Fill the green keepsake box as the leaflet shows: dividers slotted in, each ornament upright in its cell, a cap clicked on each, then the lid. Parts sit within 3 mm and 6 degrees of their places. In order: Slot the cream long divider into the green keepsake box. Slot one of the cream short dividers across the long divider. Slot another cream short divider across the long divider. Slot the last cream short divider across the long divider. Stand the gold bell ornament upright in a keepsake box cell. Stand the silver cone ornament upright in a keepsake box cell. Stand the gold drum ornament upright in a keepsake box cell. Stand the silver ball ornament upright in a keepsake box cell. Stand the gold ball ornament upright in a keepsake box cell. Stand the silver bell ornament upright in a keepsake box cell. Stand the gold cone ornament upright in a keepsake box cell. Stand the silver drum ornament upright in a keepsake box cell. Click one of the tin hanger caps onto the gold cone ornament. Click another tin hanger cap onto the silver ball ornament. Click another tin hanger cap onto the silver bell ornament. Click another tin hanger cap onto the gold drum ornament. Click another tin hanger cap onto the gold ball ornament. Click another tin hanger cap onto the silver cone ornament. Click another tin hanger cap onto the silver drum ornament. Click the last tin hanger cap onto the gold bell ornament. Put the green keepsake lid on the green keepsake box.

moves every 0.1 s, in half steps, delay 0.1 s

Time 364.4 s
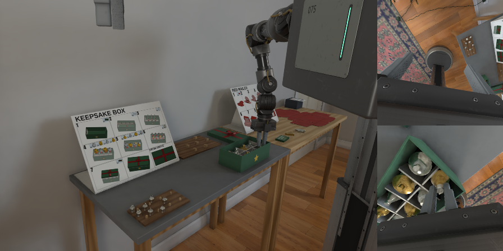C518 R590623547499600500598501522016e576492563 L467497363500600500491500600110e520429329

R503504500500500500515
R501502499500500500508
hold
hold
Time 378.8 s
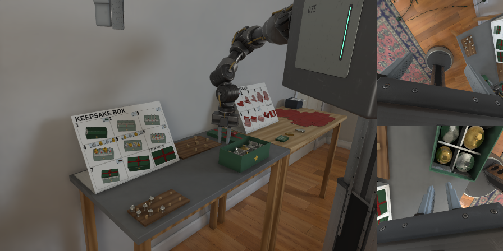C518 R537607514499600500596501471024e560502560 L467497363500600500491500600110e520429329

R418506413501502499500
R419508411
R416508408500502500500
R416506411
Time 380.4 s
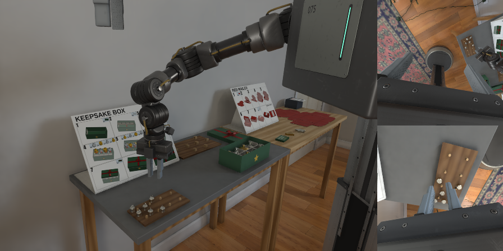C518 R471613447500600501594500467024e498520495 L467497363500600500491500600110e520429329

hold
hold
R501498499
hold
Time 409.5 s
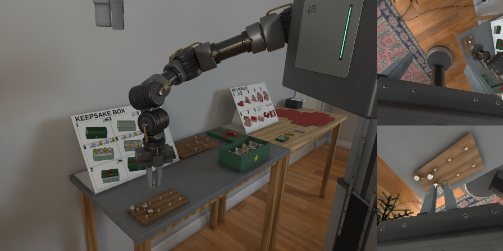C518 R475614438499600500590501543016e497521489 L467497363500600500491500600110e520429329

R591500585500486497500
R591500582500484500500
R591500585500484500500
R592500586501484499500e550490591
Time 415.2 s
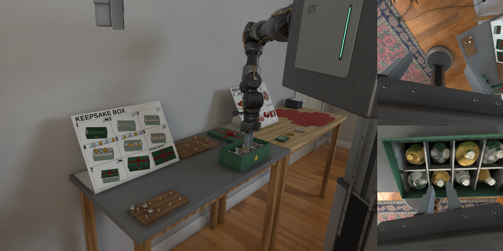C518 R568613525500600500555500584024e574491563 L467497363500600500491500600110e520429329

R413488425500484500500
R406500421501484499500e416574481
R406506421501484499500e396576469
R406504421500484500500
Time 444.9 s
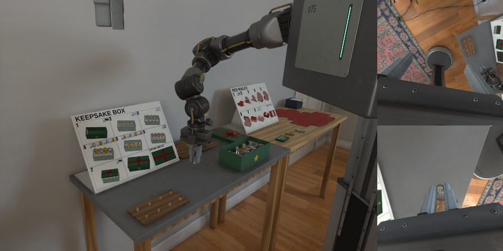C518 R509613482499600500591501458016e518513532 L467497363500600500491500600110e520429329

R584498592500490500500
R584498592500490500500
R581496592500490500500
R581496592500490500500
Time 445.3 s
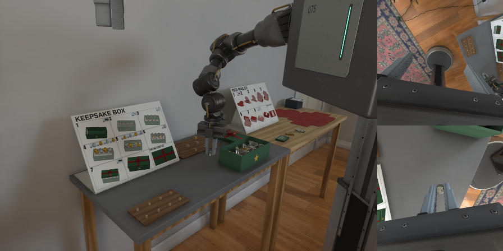C518 R523613499499600500593500464016e537509549 L467497363500600500491500600110e520429329

R581498592500490500500
R577498584500490500500
R570498577500492500500
R552498558500494500500
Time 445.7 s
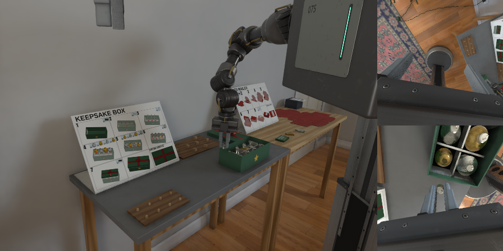C518 R541612519500600500596500472016e558500559 L467497363500600500491500600110e520429329

R533498538
R515498516
hold
R500500500
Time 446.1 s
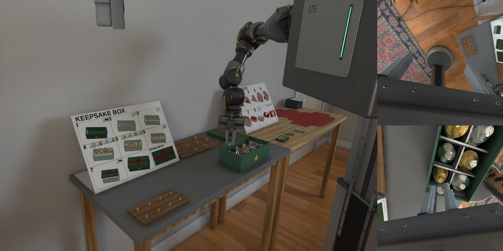C518 R547612525500600500596500473016e568495562 L468497363500600500491500600110e520429329

hold
hold
R501510501
R501522501
R501536501
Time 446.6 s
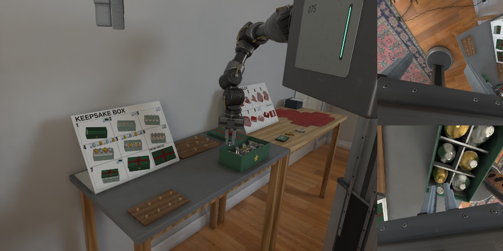C518 R547613526500600500596500473016e568495562 L467497363500600500491500600110e520429329

R500542500
R501538499
R500528500
R501520499
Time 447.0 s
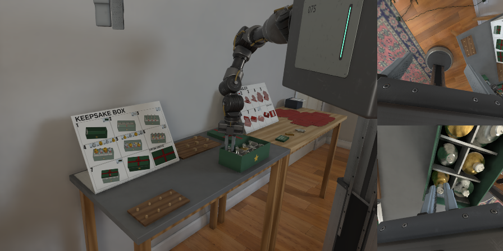C518 R547620526500600500596500473016e564500561 L467497363500600500491500600110e520429329

R500516500
R501510499
hold
R500500500500498500500
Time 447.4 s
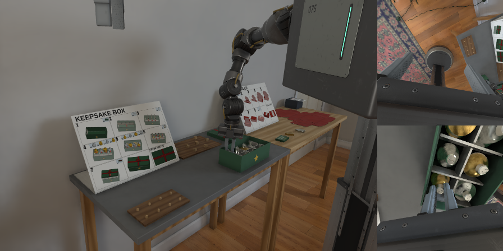C518 R548623526500600500596500473016e562502560 L467497363500600500491500600110e520429329

R500494500
R500490500
R501488499
R501490499
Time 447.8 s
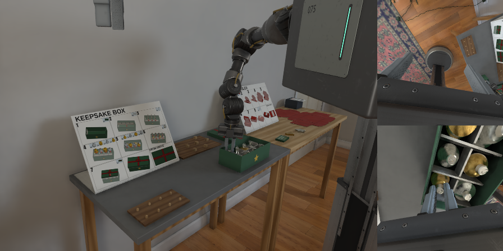C518 R547623526500600500597500474016e563501560 L467497363500600500491500600110e520429329

hold
R500498500
hold
hold
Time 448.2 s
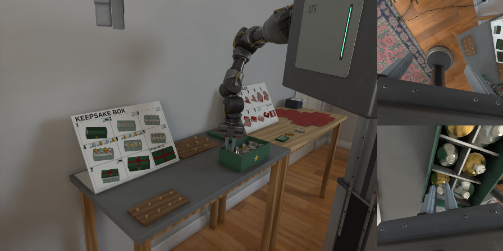C518 R548621526500600500597500474016e563500561 L467497363500600500491500600110e520429329

R500508500
R501514499e485508495
R501512499
R499504499500500500515
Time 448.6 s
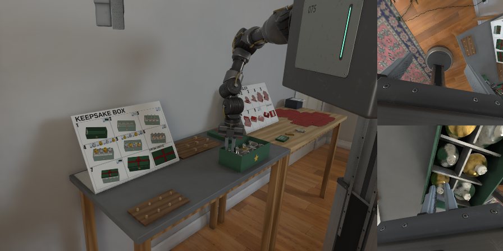C518 R548622526500600500597500474016e562501560 L467497363500600500491500600110e520429329

R500502500500500500508
hold
hold
hold
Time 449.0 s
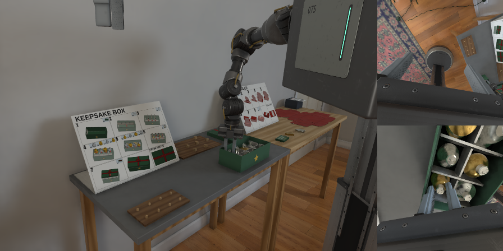C518 R548624526500600500597500474024e561501560 L467497363500600500491500600110e520429329

hold
R499486499
R500468500
R500438500
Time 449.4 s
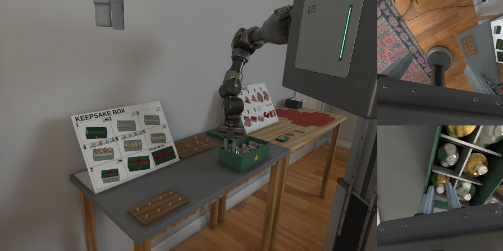C518 R548623526500600500597500474024e562501560 L467497363500600500491500600110e520429329

R503418506
R507428537500488500500
R513456573500474500512
R517482600500464500500
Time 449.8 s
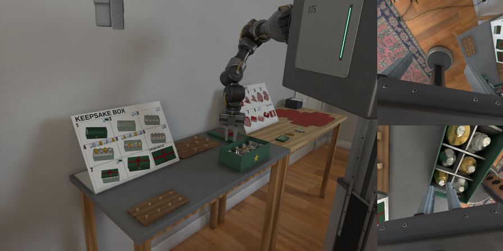C518 R548609529500600500597500477024e572492563 L467497363500600500491500600110e520429329

R519498614500460500500
R518506618500458500500
R519508619500458500500
R519506617500458500500
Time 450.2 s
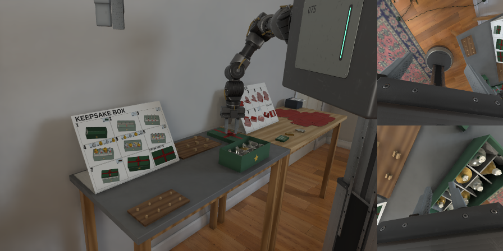C518 R552608550500600500600500504036e582485564 L467497363500600500491500600110e520429329

R521506618501456501500
R519506617501456501500e501504501
R521506618503458500500
R519506619503458500500
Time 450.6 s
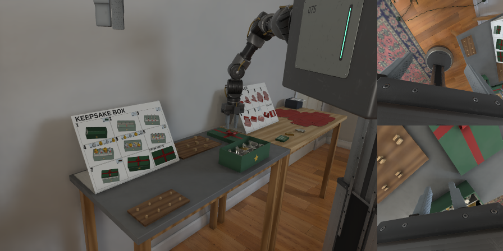C518 R556609574500600499594501533036e583484564 L467497363500600500491500600110e520429329

R519506617500458500500
R518506609500460500500
R515504601503464500500
R512504574503474500500
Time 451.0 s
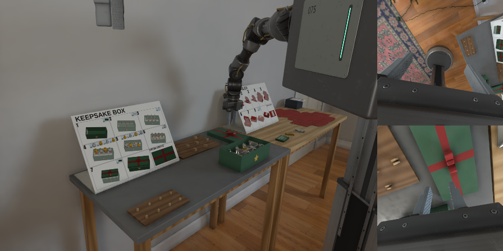C518 R560611600500600499579501561036e577489563 L467497363500600500491500600110e520429329

R507502545500484500500
R504502521500492500500
hold
hold
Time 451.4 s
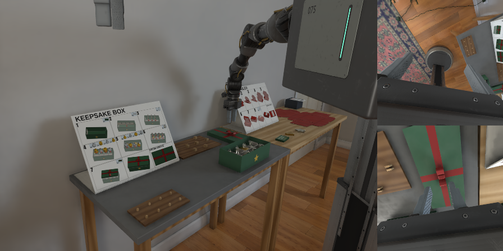C518 R561611609500600499572501569036e572495563 L467497363500600500491500600110e520429329

R501498499
hold
R501504501
R504514502
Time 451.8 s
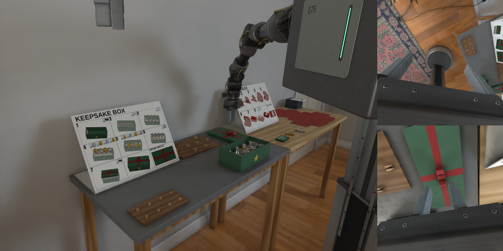C518 R561611609500600500572500569036e572495563 L467497363500600500491500600110e520429329

R504534502
R504556502
R501570499501500501500
R503568500
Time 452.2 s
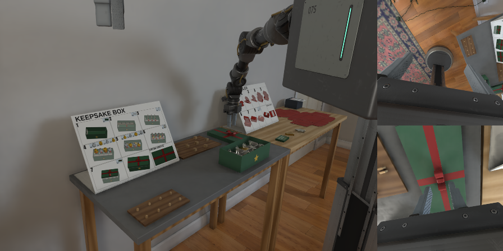C518 R562619609500600499572500569036e569502561 L467497363500600500491500600110e520429329

R501554499
R501538499
R501520499
hold
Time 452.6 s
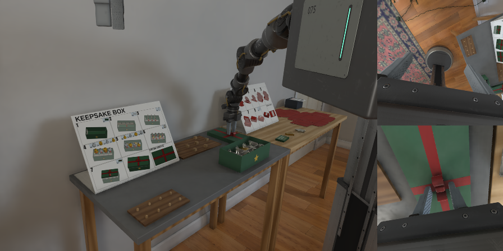C518 R562630609500600500572500569036e568516558 L467497363500600500491500600110e520429329

hold
hold
R499500501500500500464
hold
hold
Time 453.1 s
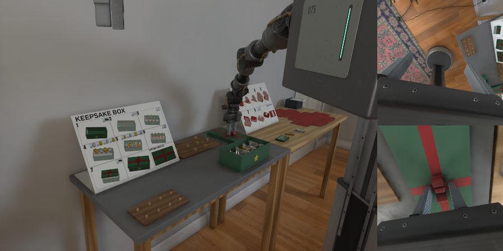C518 R562630609499600500572500569036e568518557 L467497363500600500491500600110e520429329

R501500499
hold
hold
hold
hold
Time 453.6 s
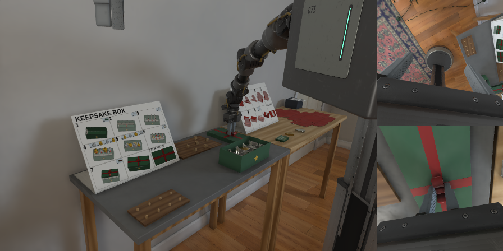C518 R562630609499600500572500569019e568518557 L467497363500600500491500600110e520429329

R500486500
R500468500
R500436500
R500412492500502500500
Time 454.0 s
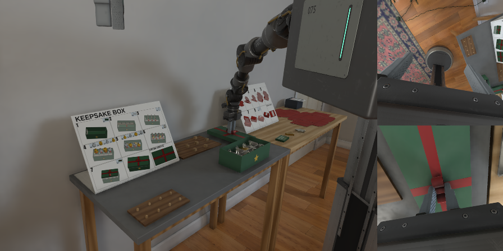C518 R562626609499600500572500569019e568514558 L467497363500600500491500600110e520429329

R499400476500506500500
R498410458499510499500e557392517 Le499500499
R497438456499522499500e548430510
R495462466499532499500
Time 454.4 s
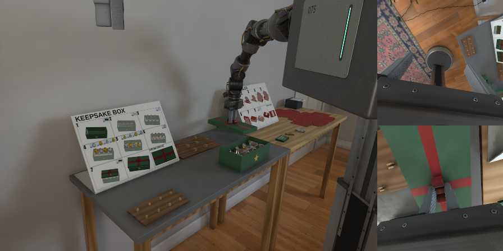C518 R562611605499600501575500566019e575491563 L467497363500600500491500600110e520429329

R491482470497540500500
R491488470499542499500
R494490467500542500500
R494490462500542500500
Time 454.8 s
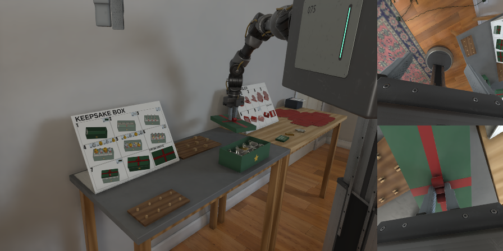C518 R560605598500600500591500542019e580484564 L467497363500600500491500600110e520429329

R497492459500542500500
R494496456499542501500
R493498457499542501500
R491500456500540500500
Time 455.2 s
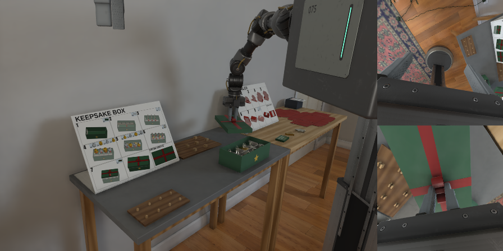C518 R559604589500600500599500513019e583481564 L467497363500600500491500600110e520429329

R491500453500540500500
R494500453500542500500
R494500453499542501500
R494500453500542500500
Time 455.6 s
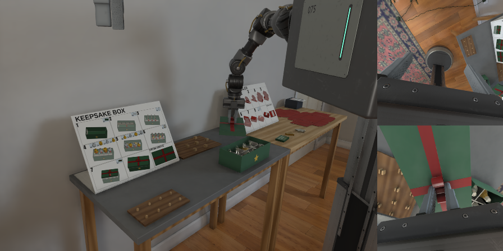C518 R558604580500600500599500484019e585480563 L467497363500600500491500600110e520429329

R493500455499542499500
R491500453499542499500
R491502453500542500500
R493502455500540500500
